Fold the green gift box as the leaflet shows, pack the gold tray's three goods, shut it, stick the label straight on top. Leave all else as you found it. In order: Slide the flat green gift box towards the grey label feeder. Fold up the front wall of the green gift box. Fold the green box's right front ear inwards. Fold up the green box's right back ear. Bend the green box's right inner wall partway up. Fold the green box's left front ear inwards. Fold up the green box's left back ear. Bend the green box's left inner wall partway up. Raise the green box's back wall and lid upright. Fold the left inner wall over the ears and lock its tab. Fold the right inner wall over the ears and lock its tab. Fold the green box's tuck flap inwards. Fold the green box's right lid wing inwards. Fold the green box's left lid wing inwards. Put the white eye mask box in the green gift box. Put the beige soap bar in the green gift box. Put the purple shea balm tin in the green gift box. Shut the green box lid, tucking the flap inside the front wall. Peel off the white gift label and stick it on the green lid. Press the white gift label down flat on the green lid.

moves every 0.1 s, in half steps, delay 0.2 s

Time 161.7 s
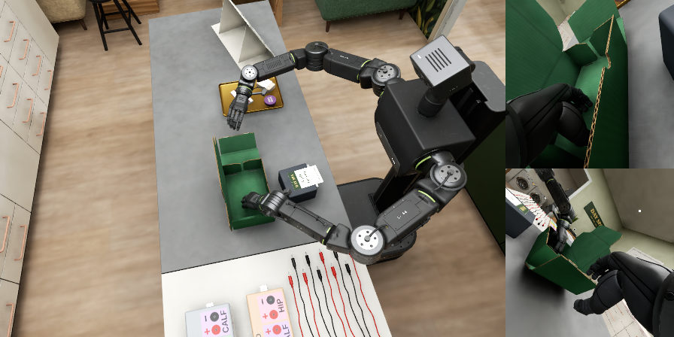C560 R475760452474581448488443418049t513509604i518570606m503571605r490571602l477573592e556735519 L492784376500600500578500437046t512489604i517429605m503432604r489430602l477428592e570729321

R505568479500500500500 Li500502501
R507542465
R509516451500498500500 Lt501500500
R511500443
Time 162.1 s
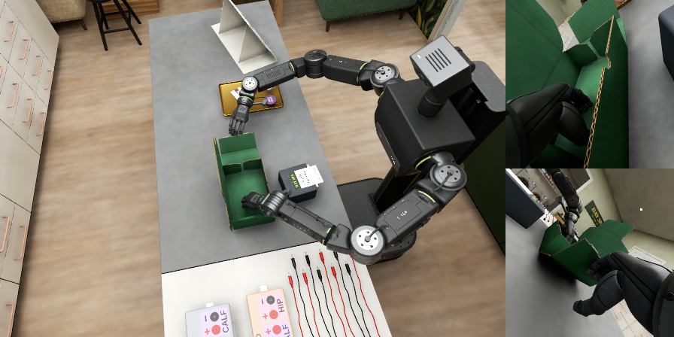C560 R476773450474581447488443419050t513508604i518570606m503571605r490571602l477573592e556743516 L492784376500600500578501437046t512489604i517430606m503432605r489430602l477428592e571729321

R511488441500496500500 Li500501500
R511476443500492500500
R511468441500488500500
R511466439500484500500
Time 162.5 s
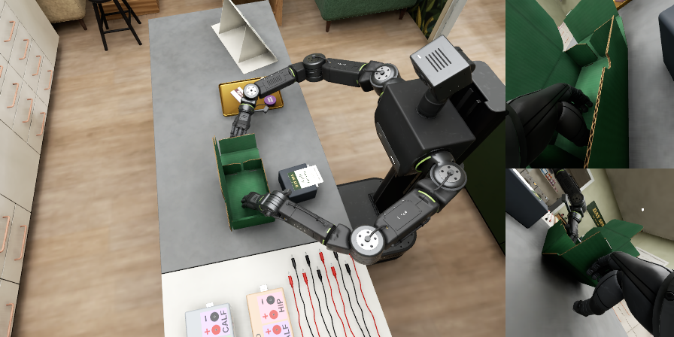C560 R477774443475581447488443419050t513508604i518570606m503571605r490571602l477573592e555745514 L492784376499600501577501437046t512490604i517430606m503432605r489430602l477428592e571729321

R512470435500482500500i500501500e471486467
R512476431500480500500i500502500
R512482433496480499500i500503500
R511490439488482500500
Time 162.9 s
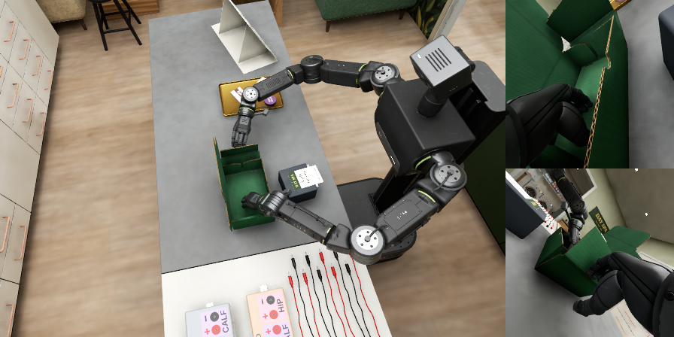C560 R479769433479581445494443418049t513508604i517569605m503571605r490571602l477573592e552744510 L492784376499600501577501437046t512490604i517430605m503432605r489430602l477428592e571729321

R510494447480486499500t500499500i501504500m500501500r500501500l500501500
R507496453474488500500
R507500455476488498500t500498500i501505499m500503500r500502500
R507504451482486499500t500498500i501505499m500502500e490538448
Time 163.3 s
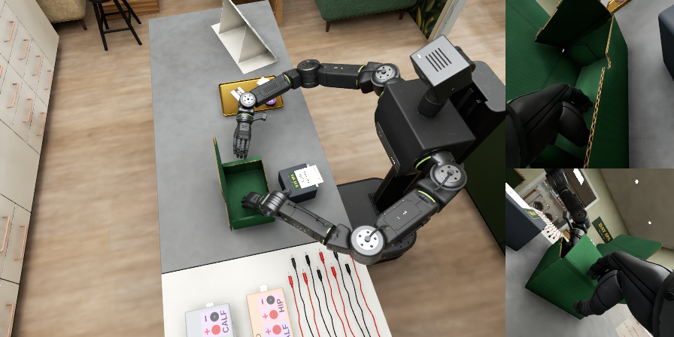C560 R481767424485578440502439421050t513508604i517571605m503571605r490571602l477573592e548745504 L492784376499600501577501437046t512490604i517430605m503432605r489430602l477428592e571729321

R507508455496486499500t500498500i501504500m500502500r500502500l500502500e487524452
R506508462516490502500
R504510472532496503500t500498500i500501500m500502500r500502500l500502500
R503508478542498504500
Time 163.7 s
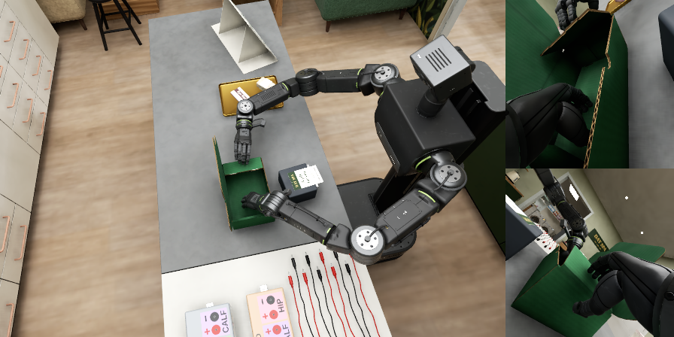C560 R482767416490571430508431428056t513506604i518576605m503573605r490573602l477575592e547750497 L492784376499600501577501437046t512490604i517430605m503432605r489430602l477428592e571729321

R503510482544500505500t500499500i499499500m501500500r500500499
R500510488544500507500t500501500i499498500r500499500
R499512492542500506500t500503500i500497500m500499500r500495500l500497500
R499512494540500506500t500509500i500494501m500498500r500495500l500496500
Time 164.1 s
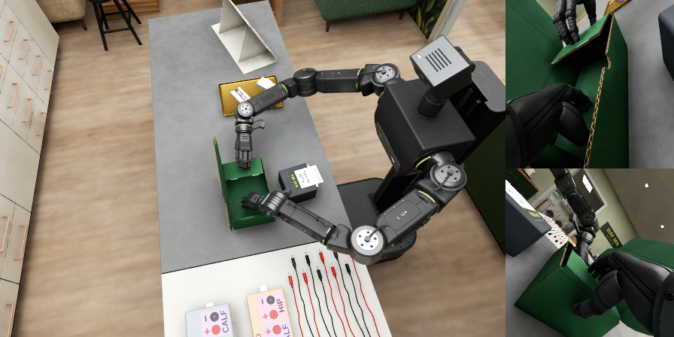C560 R483768413490583445511446417059t513504604i518577605m503575605r490575602l477575592e544745495 L492784376499600501577501437046t512490604i517430605m503432605r489430602l477428592e571729321

R501514494538502506500l500497500
R501514496533502507500t500507500i500494500m500497500r500497500l500498499
R498516498527502508500t500506500i500494500m500496500r500496500l499499498
R498516498525500508500t501506500l499499498
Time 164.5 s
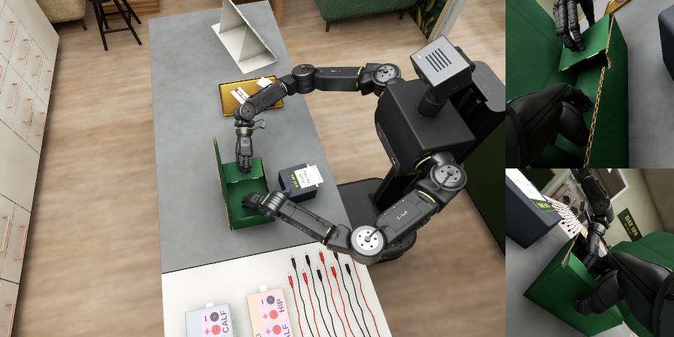C560 R483770412487592464512465407051t513510605i518573605m504573605r490570602l478569593e542739494 L492784376499600501577501437046t512490604i517430605m503432605r489430602l477428592e571729321

R498516498523500510500t501506499i500495500m500496500r500496500l499498498e491476491
R498516498523502510500t501506499i500495500m500497500r500497500l500498499
R498518500521502511500t501506499i500495500m500497500r500497500l500498500
R498520500515502510500t501507500i500495500m500497500r500497500l500498500
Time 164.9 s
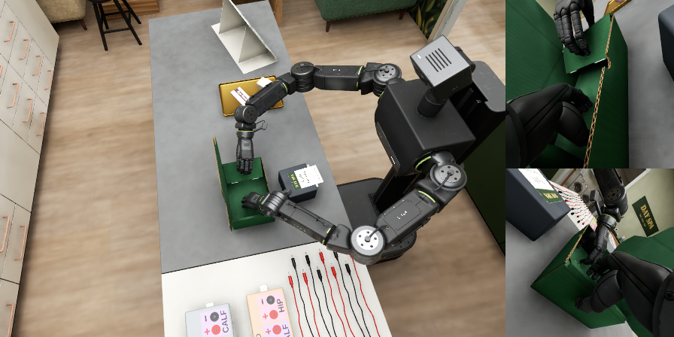C560 R483773413483596478513480403043t513514605i518569605m504569605r490566602l477566592e540736492 L492784376499600501577501437046t512490604i517430605m503432605r489430602l477428592e571729321

R498522502508502511500t501508499i500495499m500496499r500497500l500498500
R498524502504502513500t501509499i500495500m500496500r500497500l500497500
R497524504502502512500t501511498i500495500m500496500r500497500l500497500
R497520504496504512500t501511498i500494500m500496500r500497500l500497500
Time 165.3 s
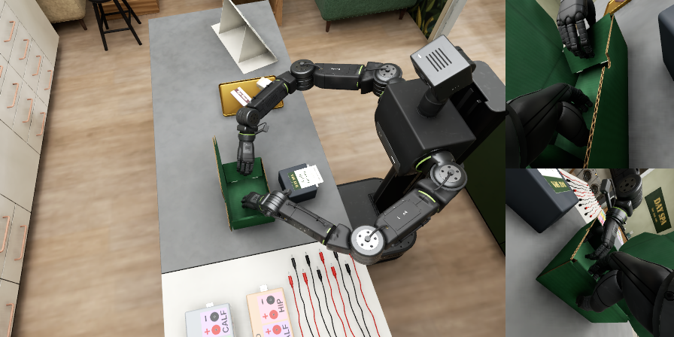C560 R482775413477596487513489401035t513517604i518564605m504565605r490562602l477564592e540733492 L492784376499600501577501437046t512490604i517430605m503432605r489430602l477428592e571729321

R497518504492506511500t501512498i500493499m500496500r500497500l500497500
R497516504490506511500t501513497i499493498m500496499r500497500l500497500
R495514505490506511500t502514497i499493498m500496499r500497500l500497500
R495512505489506508500t502514496i499492498m500496499r500497499
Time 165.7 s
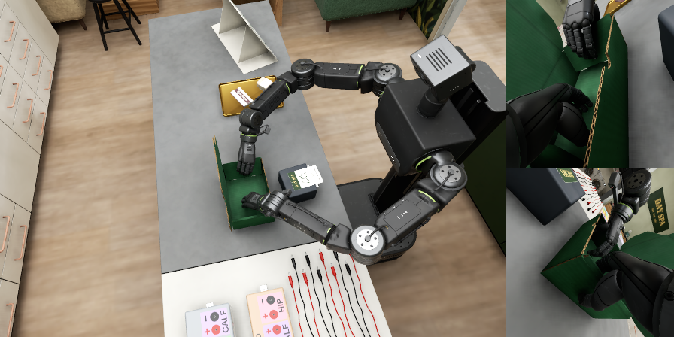C560 R482778414470594487511490401025t513522603i518560605m504560605r490559602l477560592e541735495 L492784376499600501577501437046t512490604i517430605m503432605r489430602l477428592e571729321

R495510507489506506500t503514496r500497499
R495508507487506506500t503515496i500491498m500495499r500496499l500499500
R495506507487504506500i500490498
R495506507487506506500t504515496i500489498m500494499
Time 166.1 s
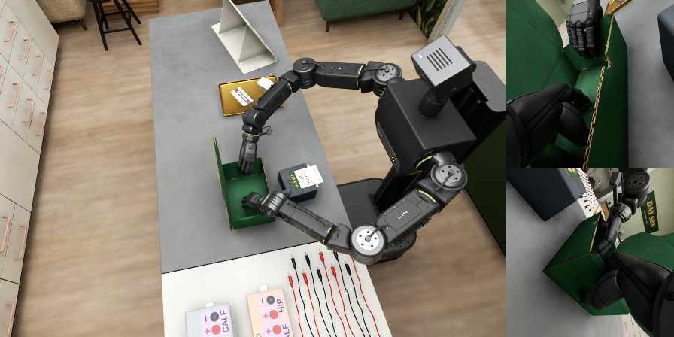C560 R482779415465592482509485402021t512525603i517558604m504559605r490559602l477557592e543737498 L492784376499600501577501437046t512489604i517429605m503431605r489430602l477428592e571729321

R495506507489504504500t504516495i499488497m500493498r500494498l500498500
Rt504517495i499487497m500492498r500493498
hold
Rt505518494i499487496m500492497l500496499
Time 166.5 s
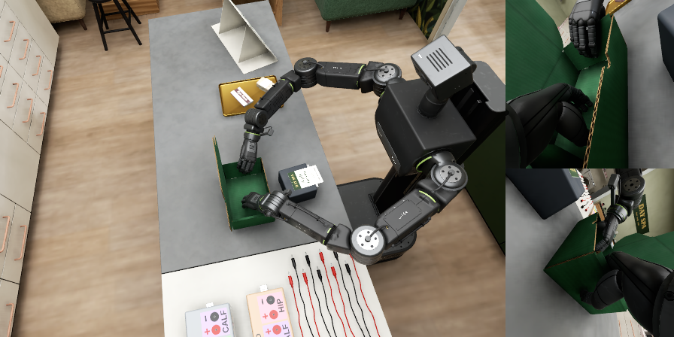C560 R482779415461589478508479403018t512527603i518557605m504559605r489559603l477558592e545739501 L492784376499600501577501437046t512489604i517429605m503431605r489430602l477428592e571729321

R493504503
Rt505519492i499486495m500491496r501492498
hold
Rt505521491i499486495
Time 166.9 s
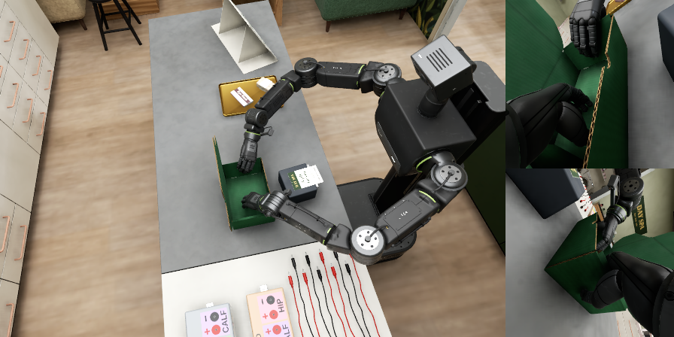C560 R482779416461589477508478403016t512528603i518556605m504558605r489559602l477558592e545739501 L492784376499600501577501437046t512489604i517429605m503431605r489430602l477428592e570729321

hold
Rt506522491i499485495m500491497r500492497
hold
Rt506523489i499484494m500490496
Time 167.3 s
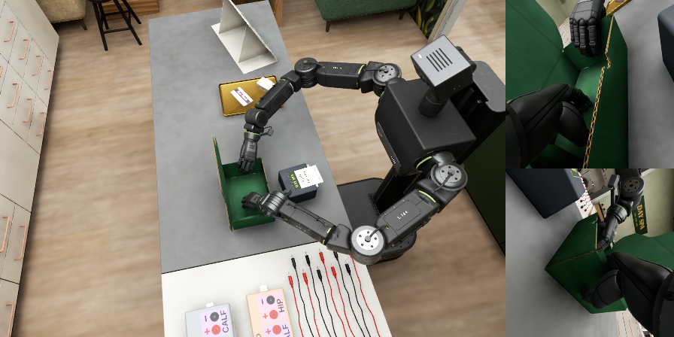C560 R481779416461589477508478403015t512529602i518556605m504557605r490558602l477558591e545739501 L492784376499600501577501437046t512489604i517429605m503431605r489430602l477428592e570729321

hold
Rt507525488i498484494l500496500
hold
Rt507526488i498483494m500490496r501492497l500495500
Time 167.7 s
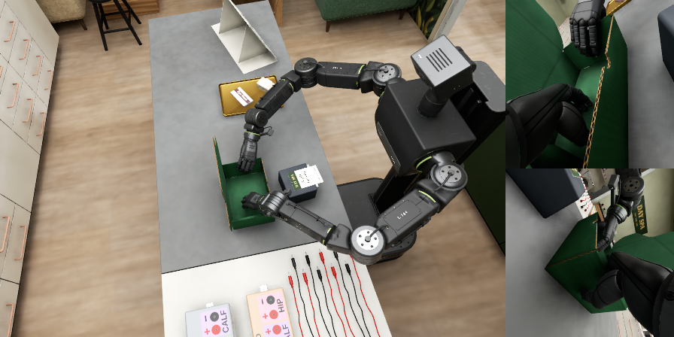C560 R481779416461589477508478403013t512530602i519555604m504557605r490558602l477558591e545739501 L492784376499600501577501437046t512489604i517429605m503431605r489430602l477428592e570729321

R496500501494504499500
R495494503488504498500
R493490503482504497500
R493490503
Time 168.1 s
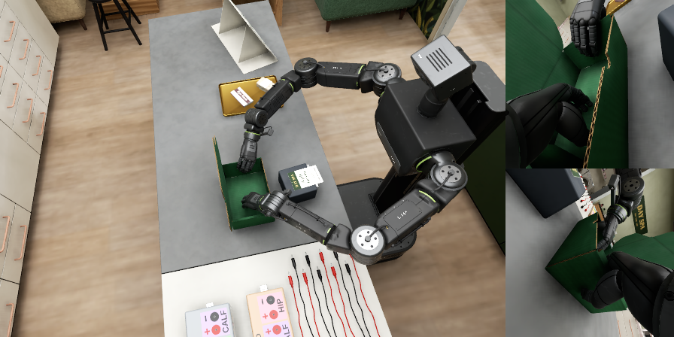C560 R481779416461589477508478403012t512530602i517554605m503556604r490557602l477558592e545739501 L492784376499600501577501437046t512489604i517429605m503431605r489430602l477428592e570729321

hold
hold
hold
R495504503498502500500t507528486i500485494l498494499
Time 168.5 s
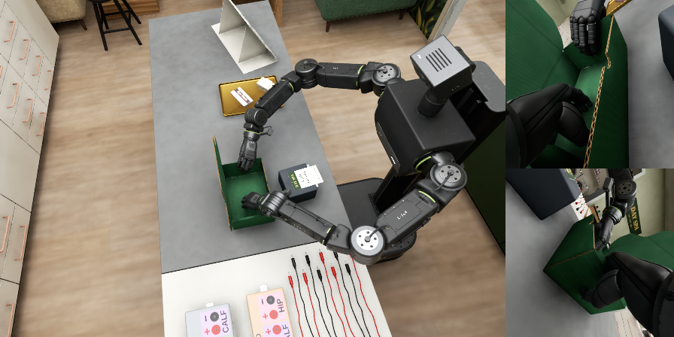C560 R481779416462588472507472404013t512529603i516553604m503555604r490557602l477559592e546741502 L492784376499600501577501437046t512489604i517429605m503432605r489430602l477428592e571729321

R495514503500502502500t506521491i501489496m500494497r500494498
R495522503504502503500t506515495i501492498m500495498r499495499
R493532503504504501500t505511496i500495498m500496498
R493540503506504501500t505508498i500496499m500497499r500496499
R493546503506504499500t504506499i500498499m500498499e497504493
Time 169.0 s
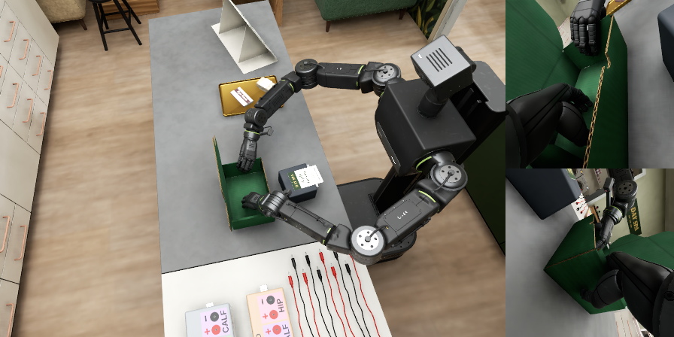C560 R481779416461588472508473404012t512529603i518553605m503555604r490557602l477558592e546741502 L492784376499600501577501437046t512489604i517429605m503431605r489430602l477428592e571729321

R495540503t501508497i500498499m500500501r500499500l501497500e499504496
Rt501508498l501497500
Rt501507498i500501500
Rt502506499l501498500
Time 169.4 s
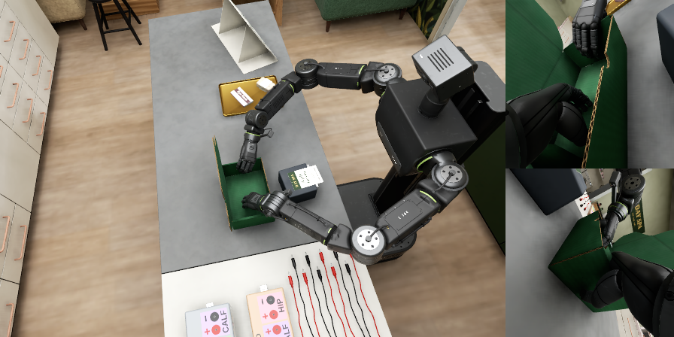C560 R481781416460589476507477403011t512529603i517551603m503554603r490555601l476557592e545740501 L492784376499600500578501437046t512488604i517428605m503430605r489430602l477428592e570729321

R493530505498498502500t503505499
Rm500501500
Rt503507498i500498500m500498499
hold
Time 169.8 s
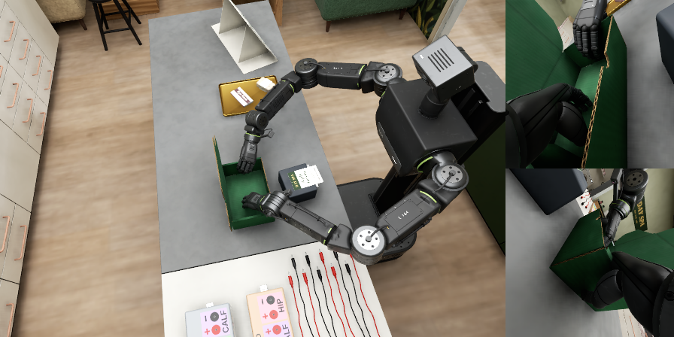C560 R481782416461589478505478402012t511529603i517552603m503555604r489556602l477558592e545740501 L492784376499600500578501437046t512488604i517428605m503430605r489430602l477428592e570729321

Rm500498500
hold
R495528505t503511497i500497500m500499500r500499500
R495522505t504522491i500491497m501495498r500498500
R495516505t506532483i499486494m501492497r501496499l500497499
R497508506t506532482r501496499
R497504506t506533481i499486493m500492497r500496499
R497502504i500487494l500498500
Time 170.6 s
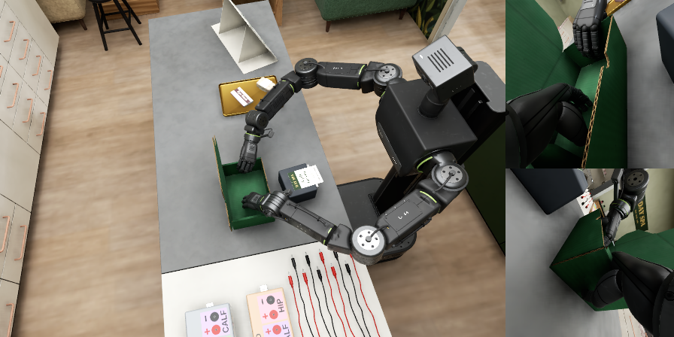C560 R481782416461590479505479402006t511530603i517547603m504551604r489555602l477557592e545740501 L492784376499600500578501437046t512488604i517428605m503430605r489430602l477428592e570729321

R497500504492498501500t507532481
R495492505486498500500r500497499
R495484505480498499500
R495482507480498499500
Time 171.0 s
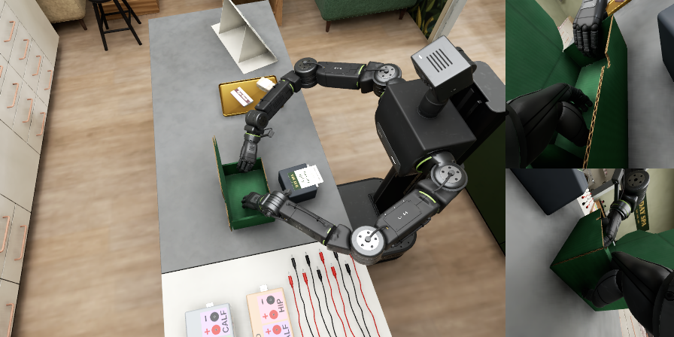C560 R481782416461590479506480402004t510531603i514546603m504549603r489553601l477557592e545739501 L492784376499600501577501437046t512489604i517429605m503431605r489430602l477428592e570729321

hold
hold
hold
hold
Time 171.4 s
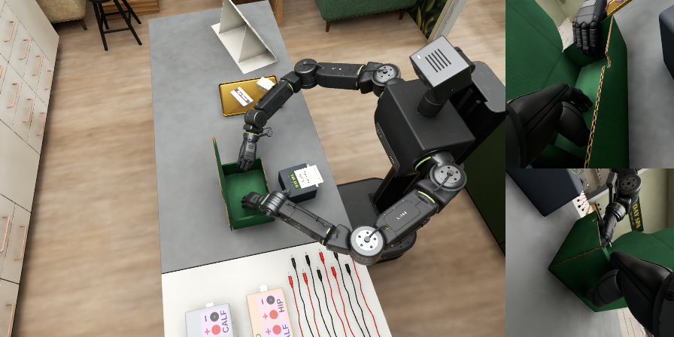C560 R481781416463589474506474404005t511530603i514546603m504549604r489553601l477558592e546741502 L491784376500600501577501437046t513489604i517429605m503431605r489430602l477428592e571729321

hold
R498500502t505531483i503488495m500495498l498497500
R498512502t504525488i503492496m500497498r501498500
R498522500t503520491i502495498m500498499
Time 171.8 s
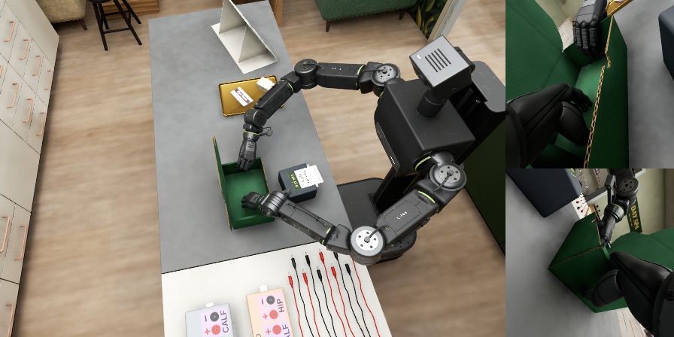C560 R481781416463589472507473404005t511530603i514546603m504549604r489553601l478558592e546741502 L492784377499600501577501437046t513489604i518429605m503431605r489430602l477428592e571729320

R498532500t502517493i500497499m500499499r500499500
R498534500t502515494i500498499l498497500
Rt503513496m500499500r500498499l500497500
Rt503512496i500499500
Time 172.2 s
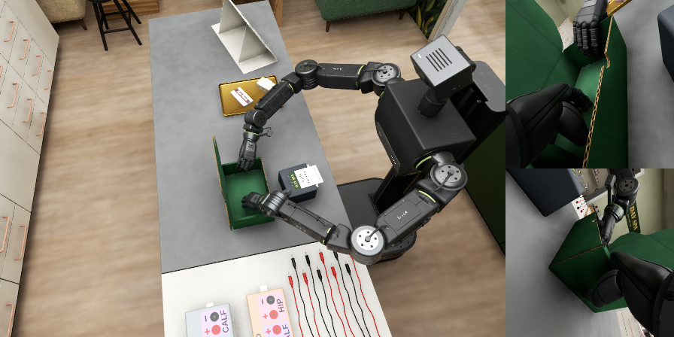C560 R481781416463588471507471404006t511530603i517547603m504550604r490554602l477559592e546742501 L492784376499600501577501437046t512488604i517428605m503430605r489430602l477428592e570729321

R498530500t503511497m500499500l500497500
Rt503510497m500500499r500499500l500498500
Ri500500499
Rt503510497
Rt503509497l500499500
hold
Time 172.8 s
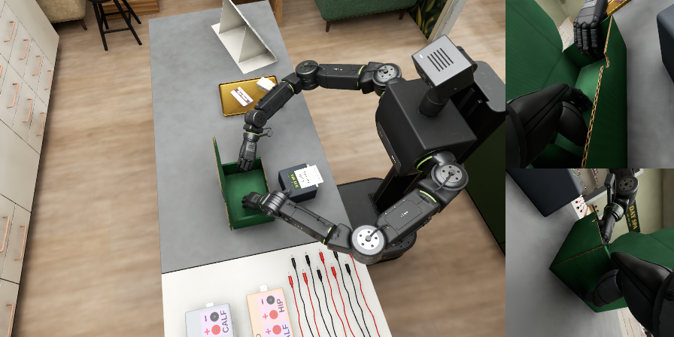C560 R481782416463588471506471404007t510529603i517547603m503551604r490554602l477559592e546743501 L492784376499600500578501437046t512487604i517428605m503430605r489430602l477428592e570729321

hold
R498526500t502505499r500499500l500499500
R498522500t500500501r500499500
R498520500t500499500i500501500m500501500r500501500l500501500
R498516500t500499500i500502500m500502500r500502500l500502500
R500512502t500498499i500503500m500503500r500503500l500503500
R500508502t500501499i500499500m500499500r500500499l500499500
R500504502t501495500i500505501m500505501r500505500l500504500
R500496502t502488501i500513502m500511501r500510500l499511500
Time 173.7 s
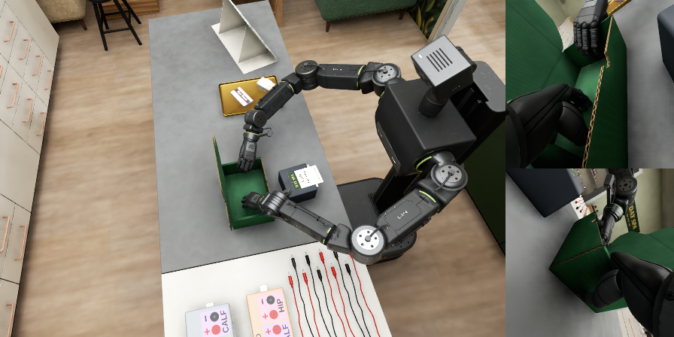C560 R481781416463588471506471405012t510526603i517550603m503553604r490556602l477563592e546743501 L492784376499600501577501437046t512488604i517428605m503430605r489430602l477428592e570729321

R502462502t502488501i500514502m500512501l499512500
R502424502t501491501i500510501l500505500e497460518
R504388503t501496500l501498500e495444519
R504380503i500503500l501494500e494442515
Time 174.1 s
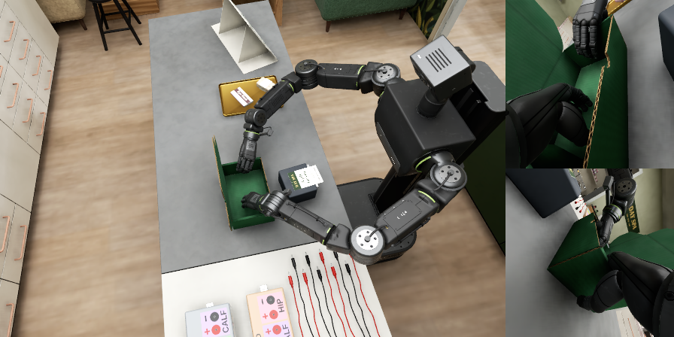C560 R481779417463588471506471405034t512516604i517562605m503563605r490565602l476574592e547742502 L492784377499600501577501437046t512489604i517429605m503431605r489430602l477428592e570729321

R504410503m500501500e497460510
R502450500t500499500e497476504
hold
hold
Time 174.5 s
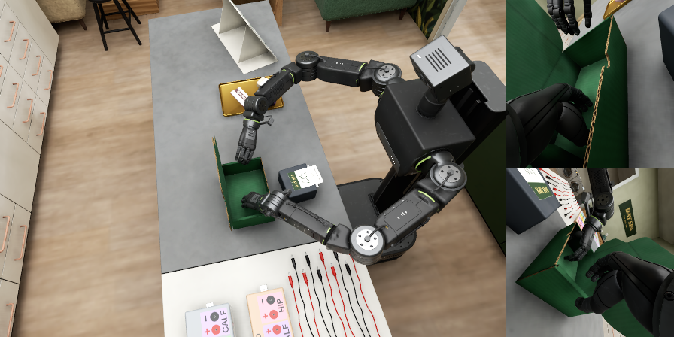C560 R482762417462588470506470405039t512514604i517565605m503565605r490566602l477568592e546734505 L492784377499600501577501437046t512489604i517429605m503431605r489430602l477428592e571729321

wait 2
Ri500501501
Rt500494501i501507501m500504501r500495499l500499500
Rt500486501i501512501m501512501r500481490l502486498
Rt500480500i502519500m501519501r502468470l504471486
Rt501482498i502517498m502519499r502474462l505468468
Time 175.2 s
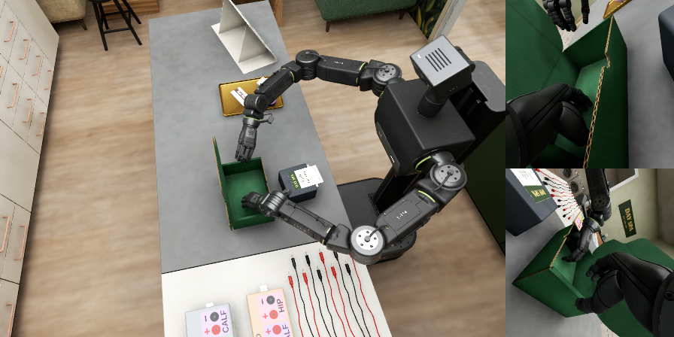C560 R482761417462588470506470405043t512512604i518568606m503566605r490565602l477568592e546733505 L492784377499600501577501437046t512489604i517429605m503431605r489430602l477428592e571729321

Rr502489467l503481463
Rm501506499l501495474
hold
Rr500500497l500500496
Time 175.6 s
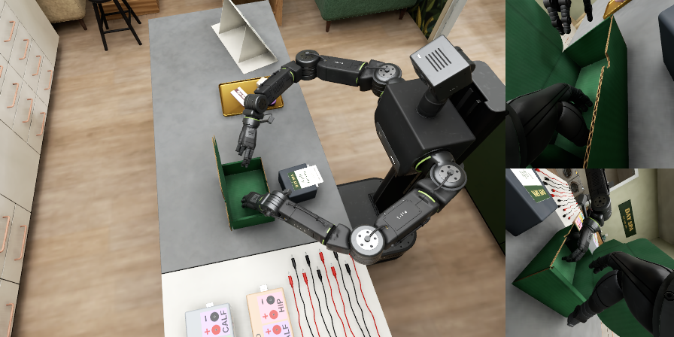C560 R482761417462588470506470405081t513490604i520589604m505588605r492533563l482532562e546733505 L492784377499600501577501437046t512489604i517429605m503431605r489430602l477428592e571729321

R500498498
R500494498e500494500 L505524497e497502504
R500484498e500484500 Le497496506
R500474498e500474498 Le499492508
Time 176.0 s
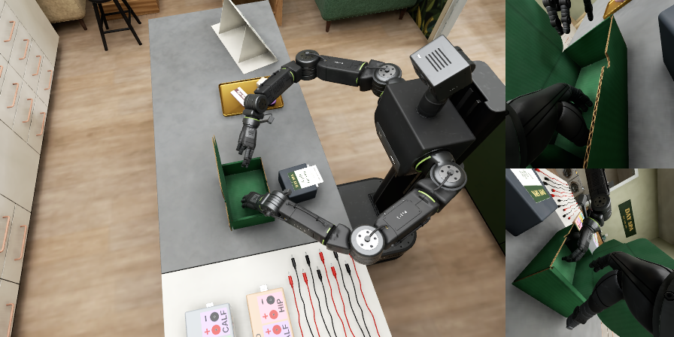C560 R482761417462588470506470405081t513489603i520590604m505590605r492534556l482532550e546733505 L492784377499600501577501437046t512489604i517429605m503431605r489430602l477428592e571729321

R500464498e500464498 Le499490510
R500458498e500458498 Le499488510
R500454498e500452500 Le498486512
R498450498e500450500 Le498486514
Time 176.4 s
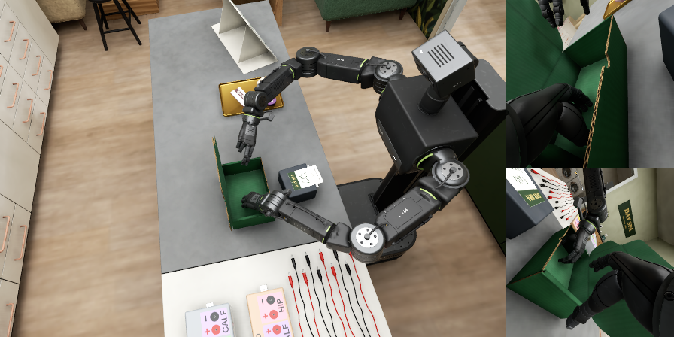C560 R482756417462588470506470405081t513489603i520590604m505590605r492533555l482532550e546729505 L492784377499600501577501437046t512489604i517429605m503431605r489430602l477428592e570727321

R498448498e500448498 Le500486514
R498450498e500450498 Le500486516
R500454498e500452500 Le500488516
R500460498e500460500 L505522495e500490514
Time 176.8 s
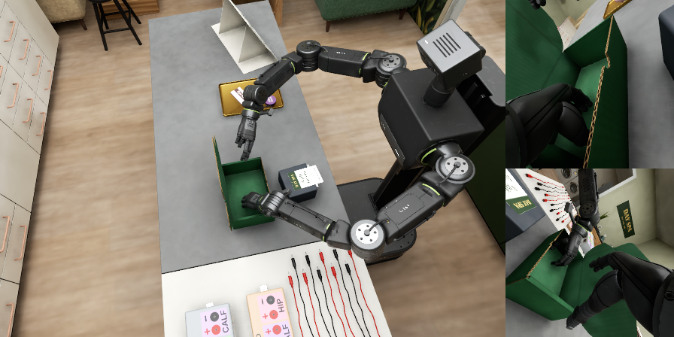C560 R482748417462588470506470405081t513489603i520590604m505590605r492533555l482532550e546721505 L492784377499600501577501437046t512489604i517429605m503431605r489430602l477428592e570723323

R500468500e500468500 Le500494512
R498478500e500476500
Re500486500
R498494498
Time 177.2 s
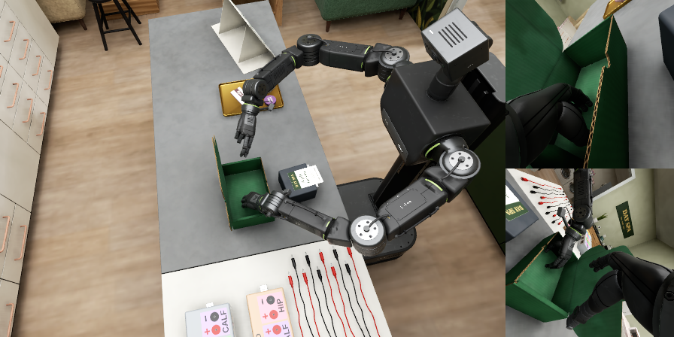C560 R482742417462588470506470405081t513489603i520590604m505590605r492533555l482532550e546714505 L492784377499600501577501437046t513489604i517429605m503431605r489430602l477428592e570720324

hold
hold
hold
R511488494491520493500t500503501i500497501m500496500
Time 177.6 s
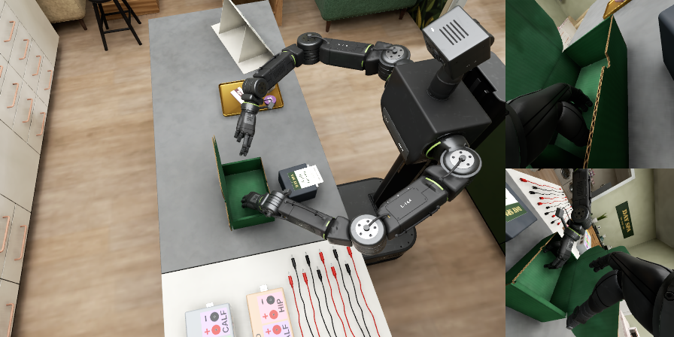C560 R482741417462588470506470405081t513489603i520590604m505590605r492533555l482532550e546713505 L492784377499600501577501437046t513489604i517429605m503431605r489430602l477428592e570719325

R522476487482540485500t500509501i500491501m500491500
R531466484473554480500t500512501i500489501m500488500
R535462481469560477500t499511500i500488500m500488500
R538462479467560475500t499511500i500489500m500488500
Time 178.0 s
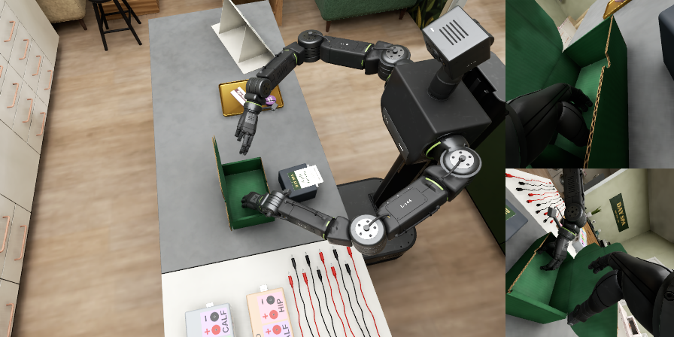C560 R483739417462588471493466406075t513495605i520583606m505583605r492533555l482532550e546711507 L492784377499600501577501437046t513489604i517429605m503431605r489430602l477428592e570719325

R536462479465560475500t500502500i500499500m500499500
R528460478465560475500t501514500i500494500m500494500r500500499
R514460476467562479500t500503500i500498500m500498500r500501500
R487450468466562495500t500504500i500496500m500495500
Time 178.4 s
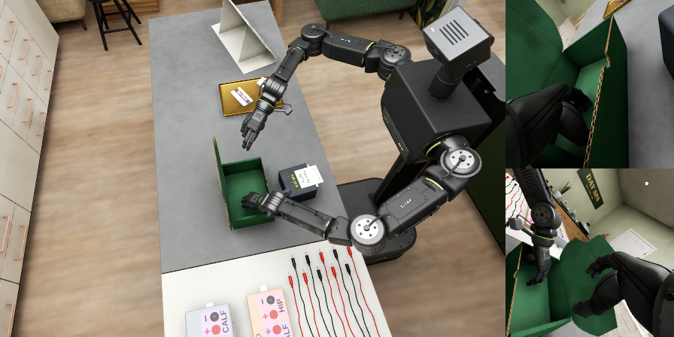C560 R489733414464588468459454421056t513505605i520573606m505573605r492533555l482532550e549708511 L492784377499600501577501437046t513489604i517429605m503431605r489430602l477428592e570719325

R460438456467560515500t500508499i500496499m500495499
R431428445469558532500t501522496i499489499m500489498r500500498l501501498
R414424440472558540500t500502500i500498500m500498500r500499500l501500500
R404428437473556542500t500492501i500502501m500503501l500500501e460542375
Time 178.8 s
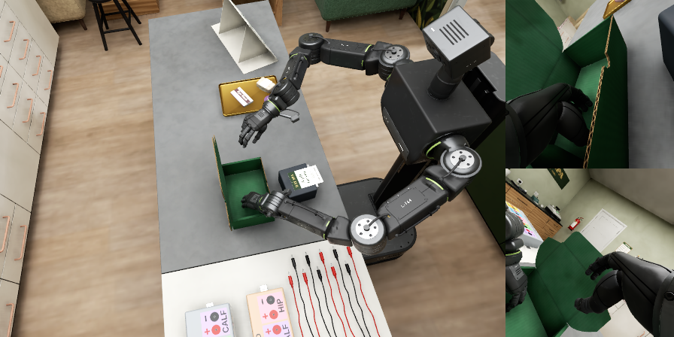C560 R487725409455583466437444447039t513515604i520567605m505567605r492534555l482532550e547715507 L492784377499600501577501437046t513489604i517429605m503431605r489430602l477428592e570719325

R402438439476554541500r500500501e467536370
R410460450483540530500i500502500e476520391 L505524497
R424486464e486512421
R442512479497510510500e493508452
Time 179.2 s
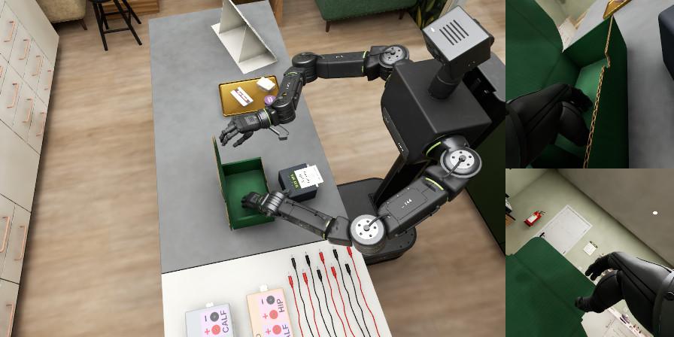C560 R471714400430566472439424475042t513513605i520567606m505567605r492534555l482533550e541721489 L492784377499600501577501437046t513489604i517429605m503431605r489430602l477428592e570719325

R459528488t500504500i500497500m500497500
R475532494t500506500i500495500m500495500
R486528496500500500500t500506500i500495500m500495500
R494518499t500505500i500495500m500495500
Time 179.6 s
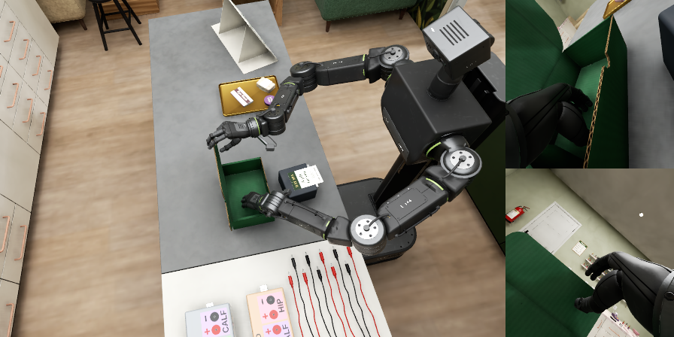C560 R462714396424561476442421482040t513514605i520566606m505566605r492534555l482533550e539723479 L492784377499600501577501437046t513489604i517429605m503431605r489430602l477428592e570719325

Rt500505500i500495500m500495500
Rt500505500i500494500m500495500
Rt500505500i500494500m500495500
Rt500505500i500494500m500495500
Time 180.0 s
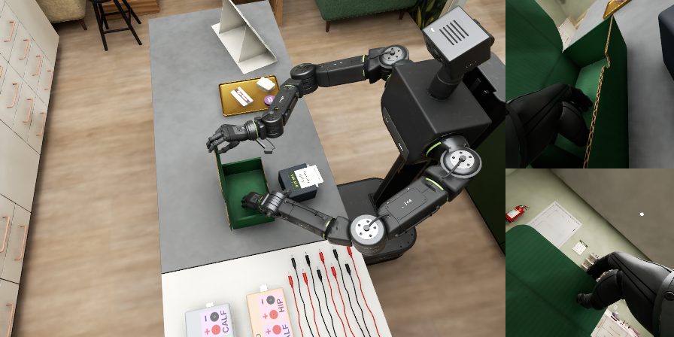C560 R461717396424561476442421482027t513520605i520559606m505559605r492534555l482533550e540725478 L492784377499600501577501437046t513489604i517429605m503431605r489430602l477428592e570719325

Rt499505500i500494500m500495500
Rt499505500i500498500m500495500
Rt500500499i500499499m500495500
Rm500495500
